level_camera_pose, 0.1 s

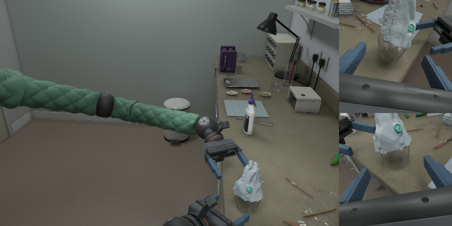R 169 593 620, 73 20 66, 67 0 -74, 96. L 205 569 761, 33 29 -90, -94 1 -34, 100. Camera 650, 0 43 90, 100 0 0
R542648405573520566567500426096 L551642440533529410406501466100

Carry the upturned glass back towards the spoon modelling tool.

R534646398572520566567500426096 L553648437537526411408500461100
